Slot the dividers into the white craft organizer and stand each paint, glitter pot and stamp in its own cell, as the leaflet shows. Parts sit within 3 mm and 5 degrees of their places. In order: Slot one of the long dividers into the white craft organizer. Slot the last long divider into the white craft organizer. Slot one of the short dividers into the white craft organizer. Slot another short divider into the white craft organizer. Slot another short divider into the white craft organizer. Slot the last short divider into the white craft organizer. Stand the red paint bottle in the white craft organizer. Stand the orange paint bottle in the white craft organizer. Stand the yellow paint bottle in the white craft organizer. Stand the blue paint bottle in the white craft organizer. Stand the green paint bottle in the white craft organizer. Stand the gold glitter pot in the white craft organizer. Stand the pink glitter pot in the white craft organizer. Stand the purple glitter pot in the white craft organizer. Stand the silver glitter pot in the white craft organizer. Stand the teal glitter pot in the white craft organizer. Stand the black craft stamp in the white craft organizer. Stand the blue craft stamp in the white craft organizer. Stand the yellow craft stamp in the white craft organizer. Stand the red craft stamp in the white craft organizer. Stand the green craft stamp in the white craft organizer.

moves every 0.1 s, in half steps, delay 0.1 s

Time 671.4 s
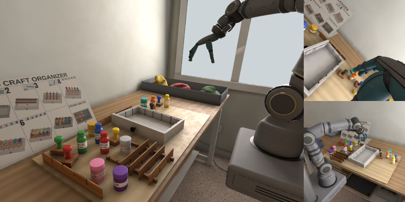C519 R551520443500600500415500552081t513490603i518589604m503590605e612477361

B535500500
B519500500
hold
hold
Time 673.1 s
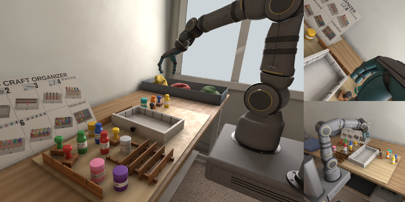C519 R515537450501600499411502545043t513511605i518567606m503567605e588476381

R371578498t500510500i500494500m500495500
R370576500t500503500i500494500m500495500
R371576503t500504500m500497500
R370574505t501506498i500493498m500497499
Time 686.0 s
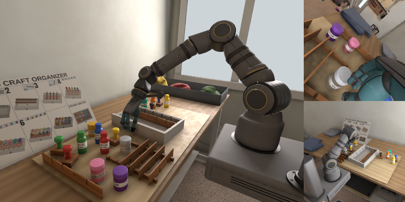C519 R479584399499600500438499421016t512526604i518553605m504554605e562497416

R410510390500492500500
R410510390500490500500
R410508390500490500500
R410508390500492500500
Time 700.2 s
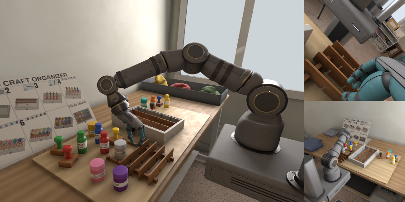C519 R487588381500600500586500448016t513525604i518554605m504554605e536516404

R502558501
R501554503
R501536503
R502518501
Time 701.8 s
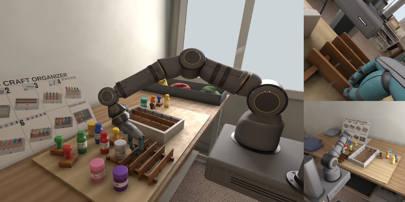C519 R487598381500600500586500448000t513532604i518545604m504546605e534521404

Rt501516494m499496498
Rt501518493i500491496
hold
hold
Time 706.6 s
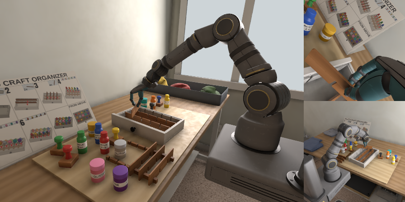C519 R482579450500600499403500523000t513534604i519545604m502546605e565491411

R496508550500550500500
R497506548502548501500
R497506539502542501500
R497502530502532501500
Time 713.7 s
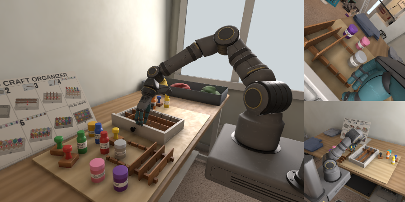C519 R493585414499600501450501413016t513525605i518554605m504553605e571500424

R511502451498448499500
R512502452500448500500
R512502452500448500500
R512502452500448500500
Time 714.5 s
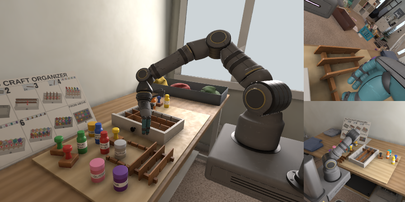C519 R496586398499600500506500400016t513525605i518554605m504553605e563504424

R511502451499448497500
R511502451499448497500
R512500452500448500500
R512500452500448500500
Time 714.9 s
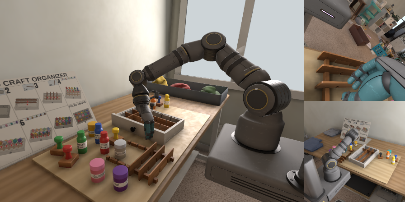C519 R498587390500600500534500406016t513525605i518554605m504553605e557506422

R512502452500448500500
R512502452500448500500
R512502452500448500500
R511502454500450500500
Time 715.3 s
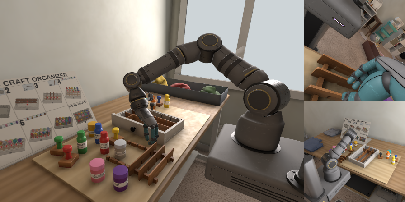C519 R500587382500600500559500420016t513525605i518554605m504553605e552507418

R509500466500464500500
hold
hold
hold
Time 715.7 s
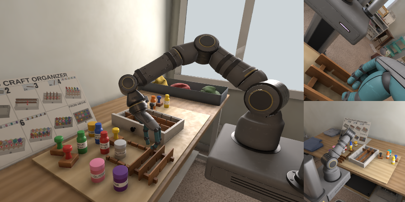C519 R501587377499600500573500432016t513525605i518554605m504553605e548508415

hold
R503500486500484500500
R508502473500470500500
R509502466500466500500
R508500473501470498500
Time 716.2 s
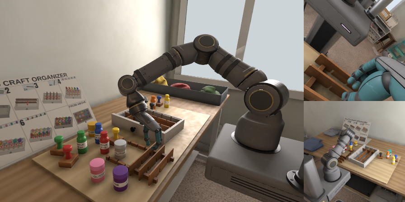C519 R502587375500600500578500438016t513525605i518554605m504553605e546509414

R504500484
R502500492500490500500
hold
hold
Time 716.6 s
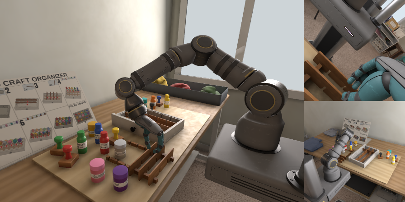C519 R502588372500600500585500448016t513525605i518554605m504553605e544510411

R500498500
hold
hold
R502522501
R502546501
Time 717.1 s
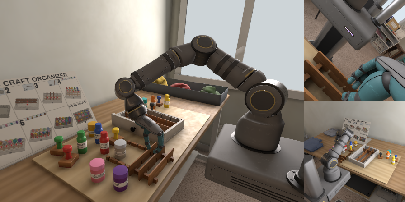C519 R502588372500600500586500449016t513525605i518554605m504553605e544509411

R502560501
R500554500498500499500
R500536500
hold
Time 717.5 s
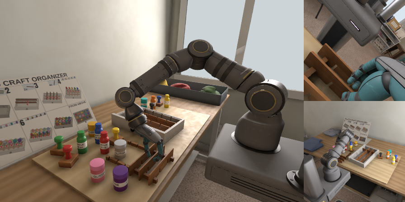C519 R503596371500600500586500449016t513525605i518554605m504553605e542513412

R502506501
hold
hold
hold
Rt501511499i500494500m500495501
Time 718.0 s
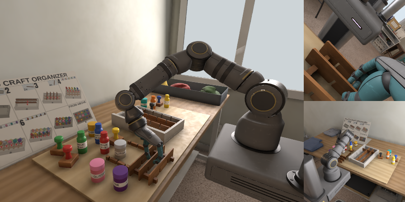C519 R503598371500600500586499449016t513525605i518554605m504553605e541515412

hold
Ri500493499m500494500
Ri500492497m500496499
Rt500504499i500491497m500495499
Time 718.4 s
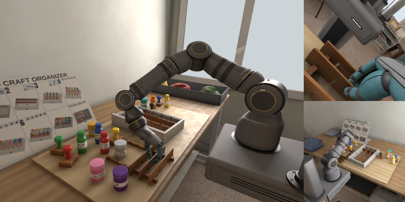C519 R503598371500600500586500449002t514534604i518548605m504548606e541515412

Rt500506498i499491497m499494499
Rt500509496m499493498
Rt500511496i499492497m500493498
Rt501513495i499491496m501494497
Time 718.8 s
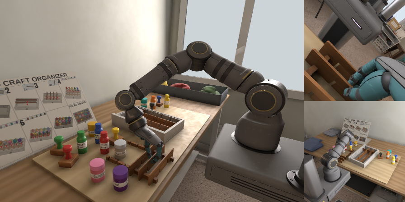C519 R503598371500600500586500449000t513533604i517545604m502545606e541515412

Rt501516494i499490496m501495497
hold
hold
R501466503
R500438504500504500500
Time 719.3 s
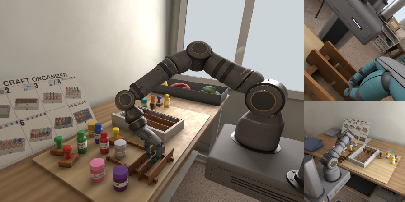C519 R503598371500600500586499449000t512533604i516545604m503545606e541515412

R499426511500516500500
R498438520500532500500
R497452526500544500500
R498462533500550500500
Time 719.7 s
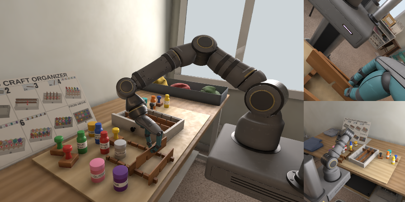C519 R502587373500600500580500440000t512533604i516545605m503545605e545509413

R495470538500552500500
R496474541500552500500
R495478543499552497500
R496482546498550499500
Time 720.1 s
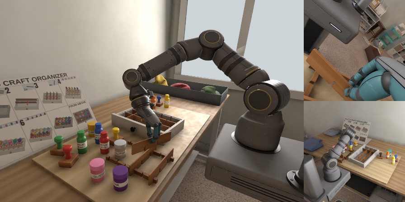C519 R502583379500600500560500420000t512533604i516545605m503545605e552505416

R495486547500550500500
R495488547500552500500
R495490547500552500500
R495490547500552500500
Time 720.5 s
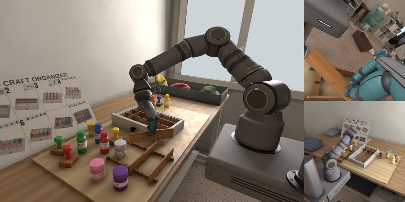C519 R501580386500600500535500406000t512533604i516545605m503545605e558502419

R494492549500552500500
R494492549500552500500
R496494550500552500500
R496496550500552500500
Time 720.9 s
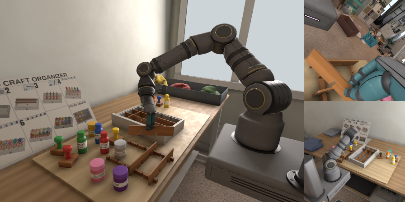C519 R500579394500600500507500400000t512533604i516545605m503545605e564499420

R497498548500550500500
R495498547500550500500
R495498547500552500500
R494498549500552500500
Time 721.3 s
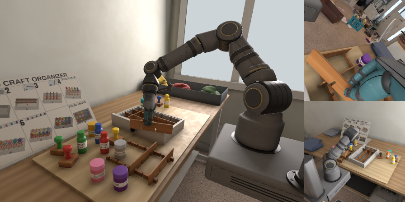C519 R499579401500600500479500402000t512533604i516545605m503545605e570496421

R494498549500552500500
R494498549500552500500
R495498547500552500500
R494496549500552500500
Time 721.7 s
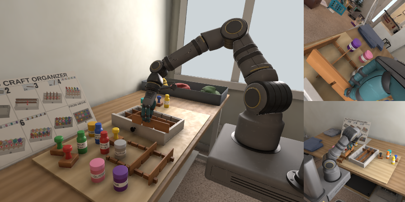C519 R498579409500600500452500412000t512533604i516545605m503545605e574494420

R495496547500552500500
R494498549500552500500
R496498550500552500500
R496498550500550500500
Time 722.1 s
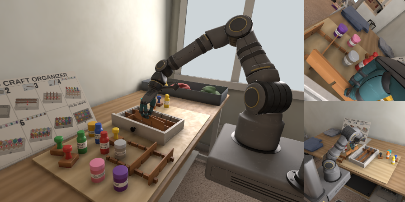C519 R497578416500600500429500430000t512533604i516545605m503545605e578491418

R495498547500550500500
R495498547502552501500
R495498547500552500500
R495498547500552500500
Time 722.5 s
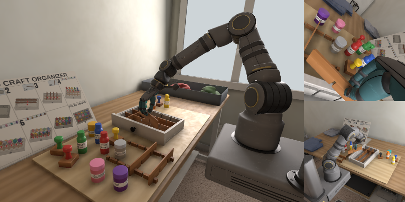C519 R496578424500600500412500453000t512533604i516545605m503545605e579489416

R494498549500552500500
R494500549502552501500
R495500547502552501500
R495500547500552500500
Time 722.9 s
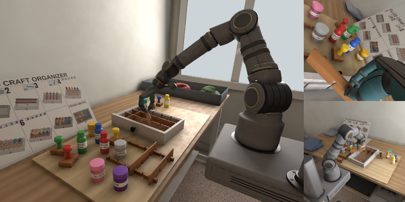C519 R496578432500600500402500480000t512533604i516545605m503545605e580487414

R495498547500552500500
R494500549500552500500
R494500549502552501500
R494500549502552501500
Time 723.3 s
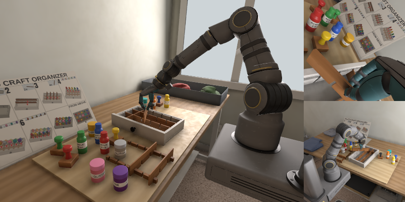C519 R495578439500600499400500509000t512533604i516545605m503545605e578486410

R494500549502550501500
R495502547500550500500
R495506547500550500500
R494506545500550500500
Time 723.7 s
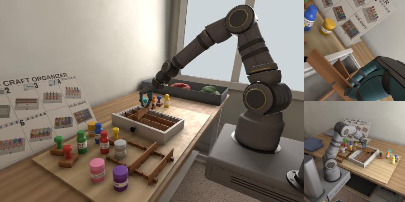C519 R494579447500600499407500536000t512533604i516545605m503545605e573485406

R494508536502542501500
R497508526502532501500
R499506515502520501500
hold
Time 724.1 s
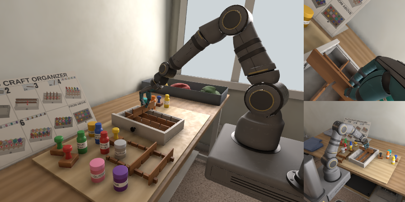C519 R493580452499600499417500556000t512533604i516545605m503545605e566486402

hold
hold
hold
R500500500501500498500
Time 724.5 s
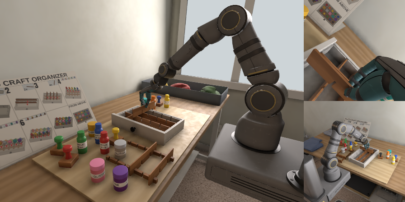C519 R493580453499600500419499558000t512533604i516545605m503545605e565486401

R498502499503498499500
R497506496505494498500
R499510497
R499512497
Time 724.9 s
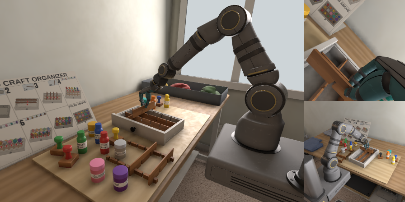C519 R493581453500600502418499557000t512533604i516545605m503545605e564486400

R500514500
R500514500
R500514500
R499514497
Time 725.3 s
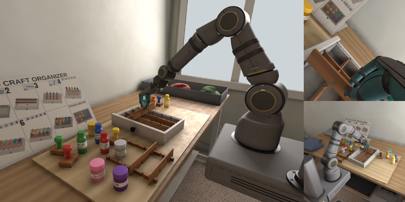C519 R493583452500600502417499556000t512533604i516545605m503545605e564486401

R499516497
R500516500
R499516502497500501500
R501514503
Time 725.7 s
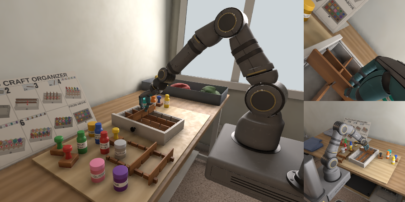C519 R493585452500600502417499556000t512533604i516545605m503545605e563487402

R501514503
R502510501499500502500
hold
R500502500
